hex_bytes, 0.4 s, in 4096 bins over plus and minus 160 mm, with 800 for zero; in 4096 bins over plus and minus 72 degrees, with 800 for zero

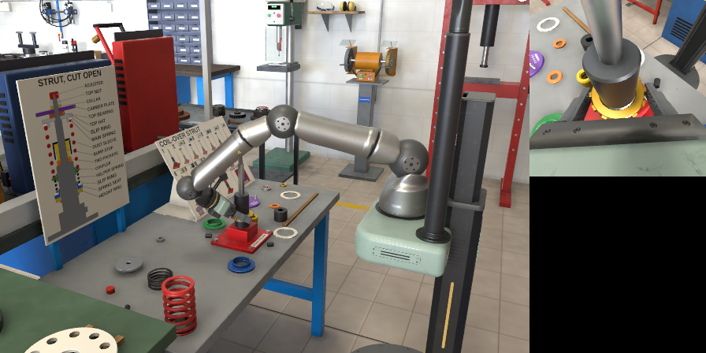R -82 669 1476, 71 59 39, 49 0 -87, 81. Base. Camera 1483, 0 34 94, 100 1 0

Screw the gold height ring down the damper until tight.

8018048028008008002C0800800800
